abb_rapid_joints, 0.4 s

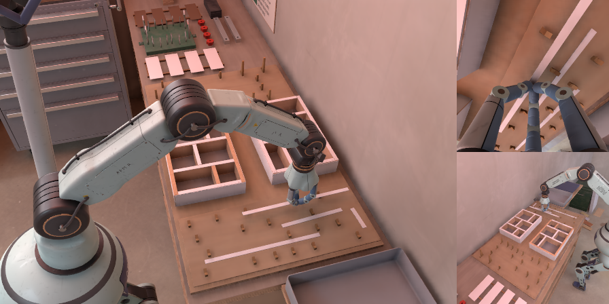R joints -3 43 76 -1 53 92, 591 30 59, 1 0 -100, 2 -100 0, 1, tips 0 -10 147, 6 6 146, -6 5 146. Torso joints 274. Base. Camera 197 -683 1079, 17 67 -72, 97 -25 0
MoveAbsJ [-2.9,42.9,75.7,-0.7,52.7,92.0], vmax, fine, tool0;
g_MoveTo 1.1;
Set_thumb [0.0,-9.9,147.1];
Set_index [5.7,5.5,145.6];
Set_middle [-5.6,5.5,145.8];
Set_torso [274.3];
Set_base [0.0,0.0,0.0];

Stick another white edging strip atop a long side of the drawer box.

MoveAbsJ [-7.8,32.1,88.7,-1.2,50.8,82.8], vmax, fine, tool0;
g_MoveTo 0.0;
Set_thumb [0.0,1.0,142.0];
Set_index [-3.3,-1.5,139.6];
Set_middle [4.4,-2.8,138.9];
Set_base [0.0,0.1,0.0];
